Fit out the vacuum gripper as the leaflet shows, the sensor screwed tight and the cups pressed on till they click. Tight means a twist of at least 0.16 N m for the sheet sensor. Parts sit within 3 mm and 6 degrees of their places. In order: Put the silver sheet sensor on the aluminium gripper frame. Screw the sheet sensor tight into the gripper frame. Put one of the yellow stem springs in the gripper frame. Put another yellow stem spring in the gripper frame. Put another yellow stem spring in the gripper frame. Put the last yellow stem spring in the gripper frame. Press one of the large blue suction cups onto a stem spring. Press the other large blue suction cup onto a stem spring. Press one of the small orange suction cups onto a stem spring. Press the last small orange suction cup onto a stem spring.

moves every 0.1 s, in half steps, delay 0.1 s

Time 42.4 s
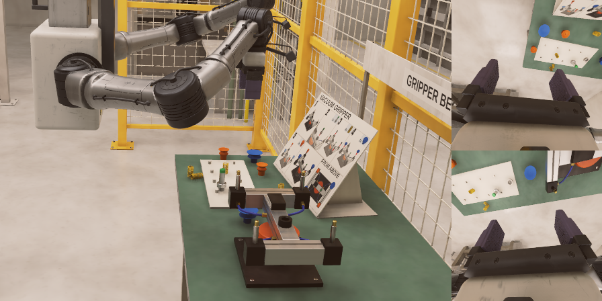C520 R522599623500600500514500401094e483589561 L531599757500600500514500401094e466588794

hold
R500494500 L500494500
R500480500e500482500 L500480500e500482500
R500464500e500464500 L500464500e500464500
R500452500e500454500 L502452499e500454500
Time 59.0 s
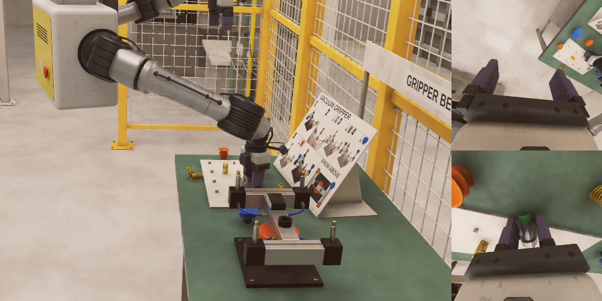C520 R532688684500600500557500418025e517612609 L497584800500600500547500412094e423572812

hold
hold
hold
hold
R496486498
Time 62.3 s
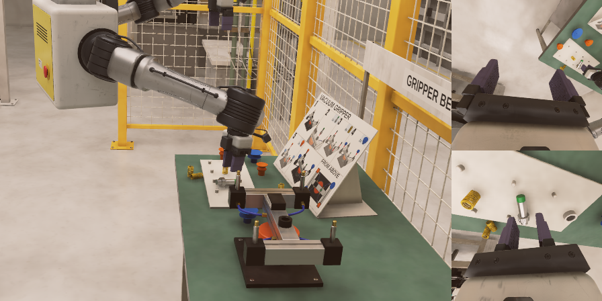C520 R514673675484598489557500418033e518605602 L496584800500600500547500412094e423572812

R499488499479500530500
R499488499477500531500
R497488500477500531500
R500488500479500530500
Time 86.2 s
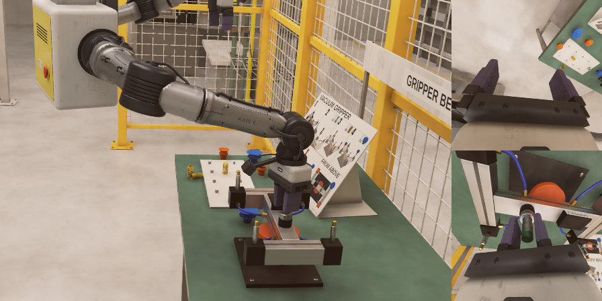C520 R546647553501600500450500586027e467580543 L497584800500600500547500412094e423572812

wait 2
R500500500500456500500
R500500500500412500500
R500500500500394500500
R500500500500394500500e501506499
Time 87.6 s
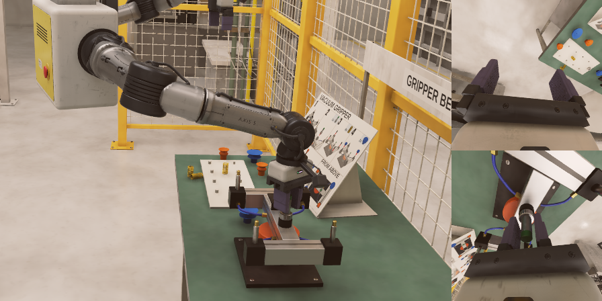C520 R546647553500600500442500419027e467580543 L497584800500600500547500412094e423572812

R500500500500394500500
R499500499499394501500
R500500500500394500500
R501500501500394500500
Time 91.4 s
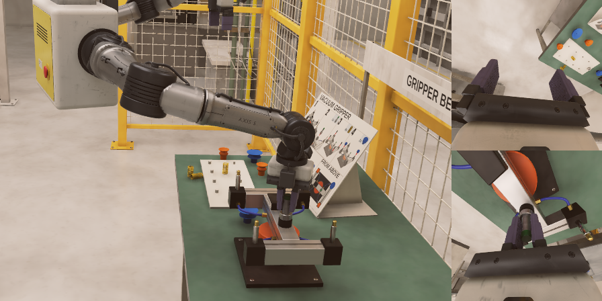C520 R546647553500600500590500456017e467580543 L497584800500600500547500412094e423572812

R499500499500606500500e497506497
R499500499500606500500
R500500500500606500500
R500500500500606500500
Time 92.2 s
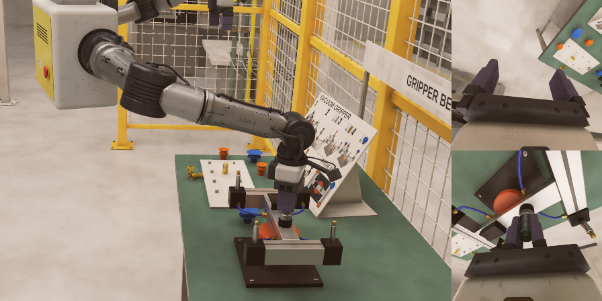C520 R546647553500600500447500415017e467580543 L497584800500600500547500412094e423572812

R500500500499608501500
R500500500500606500500e499504499
R499500499500606500500
R499500499500606500500
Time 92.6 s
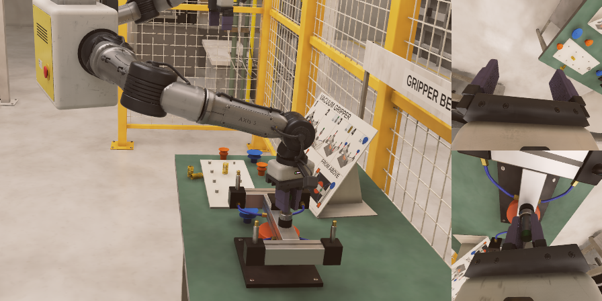C520 R546647553500600500405500468017e467580543 L497584800500600500547500412094e423572812

R499500499500606500500
R499500499500606500500
R499500499500608500500
R499500499500608500500e501504499
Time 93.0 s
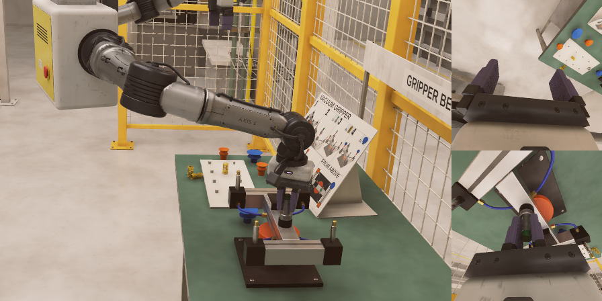C520 R546647553500600500411500545017e467580543 L497584800500600500547500412094e423572812

R499500499500600500515
R499500499500562500510
hold
hold
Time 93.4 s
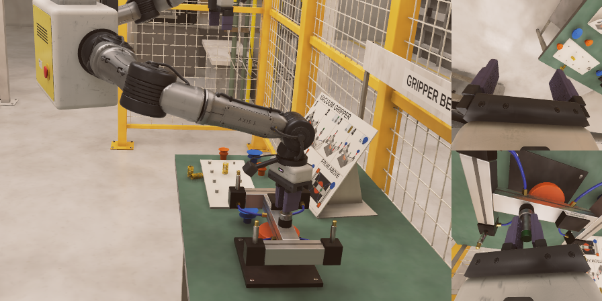C520 R546647553500600500450500586017e467580543 L497584800500600500547500412094e423572812

R499498499500500500500
hold
R501500501
hold
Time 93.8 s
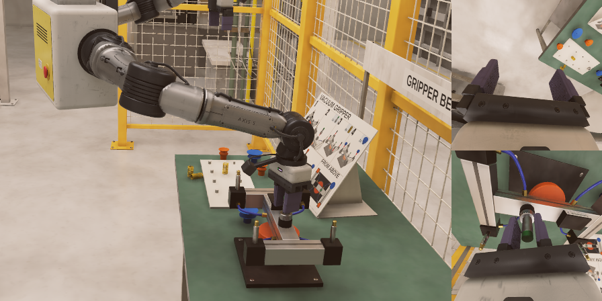C520 R546647553500600500450500587027e467580543 L497584800500600500547500412094e423572812

hold
hold
R500500500500456500500
R500500500500412500500
R500500500500394500500
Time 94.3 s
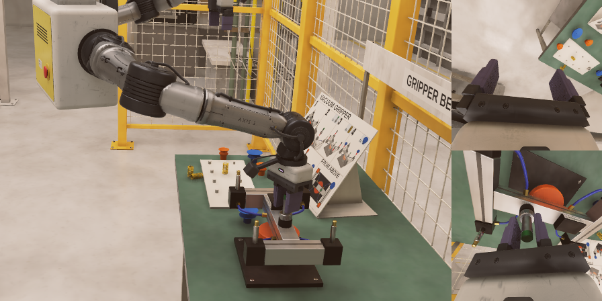C520 R546647553500600500426500567027e467580543 L497584800500600500547500412094e423572812

R500500500500394500500
R500500500500394500500
R501500501500394500500e501508499
R501500501500394500500
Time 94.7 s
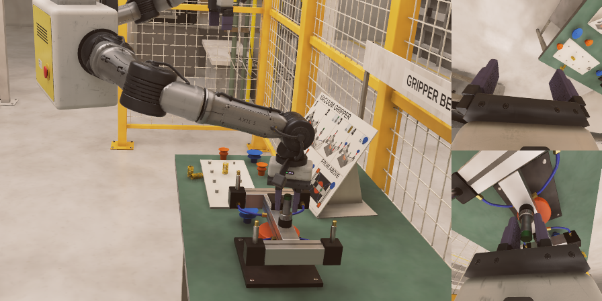C520 R546647553500600500401500484027e467580543 L497584800500600500547500412094e423572812

R500500500500394500500
R499500499500394500500
R499500499500394500500
R500500500500394500500
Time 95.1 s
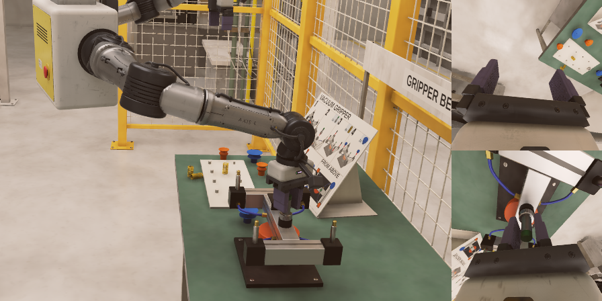C520 R546647553500600500434500425027e467580543 L497584800500600500547500412094e423572812

R500500500500394500500
R500500500500394500500
R500500500500394500500
R500500500500394500500e501506499
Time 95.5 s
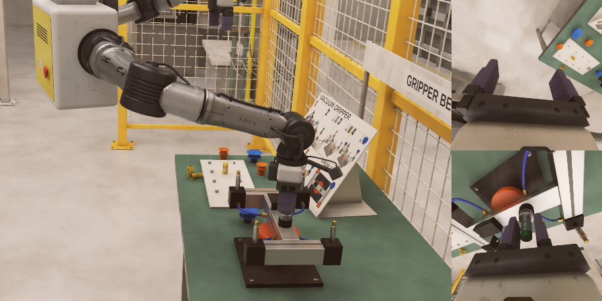C520 R546647553500600500517500401027e467580543 L497584800500600500547500412094e423572812

R500500500500394500500
R500500500500394500500
R500500500500394500500
R501500499500394500500
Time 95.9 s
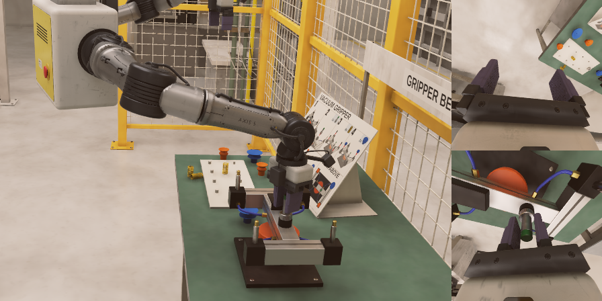C520 R546647553500600500575500434027e467580543 L497584800500600500547500412094e423572812

R500500500500394500500
R500500500500394500500
R500500500500394500500e499504499
R500500500500394500500
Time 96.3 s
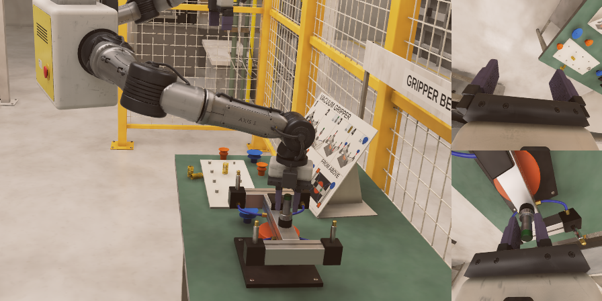C520 R546647553500600500600500508027e467580543 L497584800500600500547500412094e423572812

R500498500500394500500
R500500500500394500500
R500500500500394500500
R500500500500394500500
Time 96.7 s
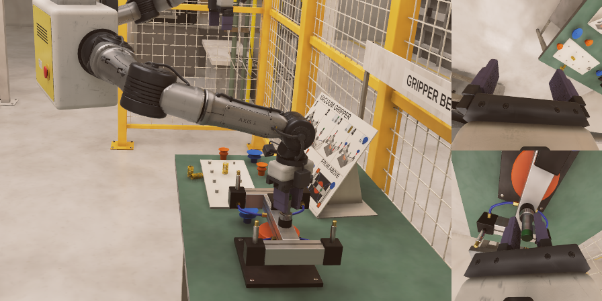C520 R546647553500600500565500576027e467580543 L497584800500600500547500412094e423572812

R500500500501400499500e497506497
R500500500501436499500
hold
hold
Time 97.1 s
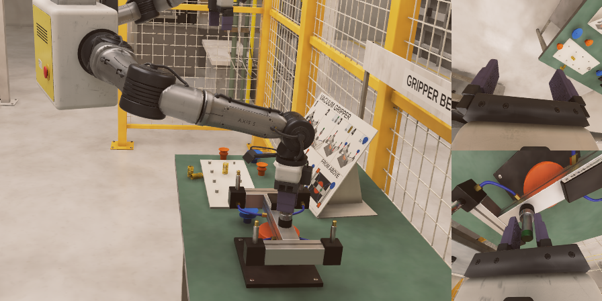C520 R546647553500600500522500597027e467581543 L496584800500600500547500412094e423572812

R500500500500500500473
hold
hold
hold
hold
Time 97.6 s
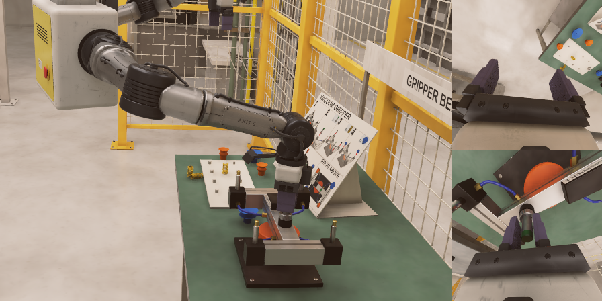C520 R546647553500600500522500598017e467581543 L497584800500600500547500412094e423572812

hold
hold
hold
R501500499500544500500
R501500499500588500500
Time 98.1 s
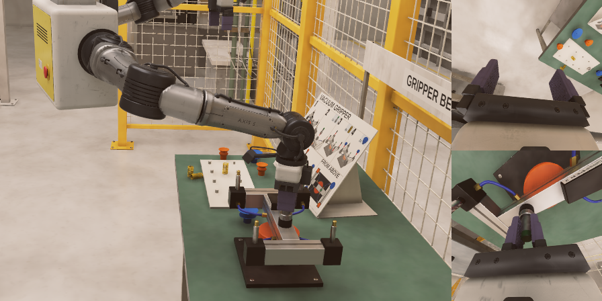C520 R546647553500600500534500594017e467581543 L496584800500600500547500412094e423572812

R501500499499606501500
R500500497499608501500
R500500497500608500500
R500500497500606500500
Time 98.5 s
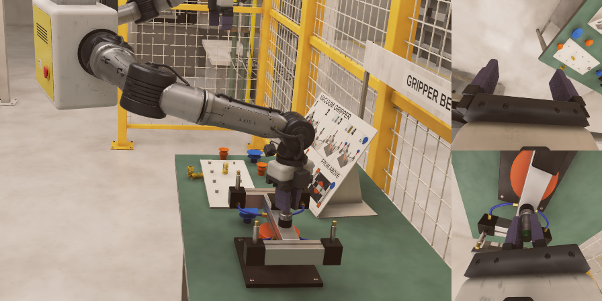C520 R546647553500600500591500542017e467580543 L497584800500600500547500412094e423572812

R500500497500606500500
R500500497500608500500e501504499
R500500497499608501500
R500500497499606501500
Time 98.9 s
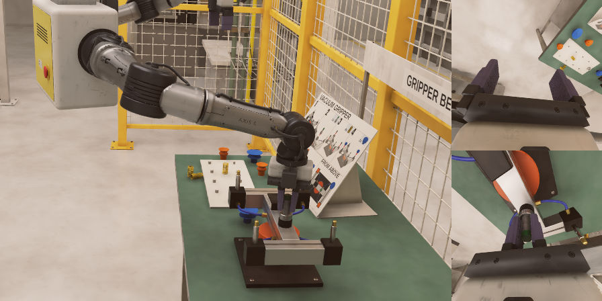C520 R546647553500600500590500457017e467581543 L496584800500600500547500412094e423572812

R500500497500606500500
R499500499500608500500
R499498499500608500500
R499498499500606500500e497506497
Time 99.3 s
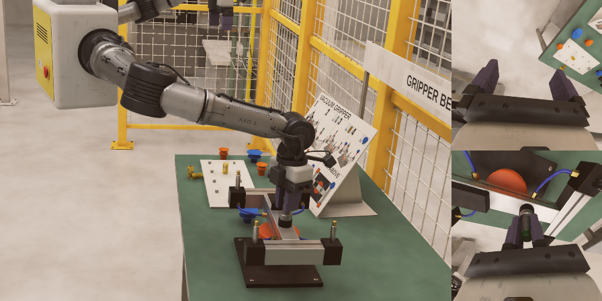C520 R546647553500600500541500409017e467580543 L497584800500600500547500412094e423572812

R499498499500606500500
R499498499500606500500
R499498499500606500500
R499498499500606500500
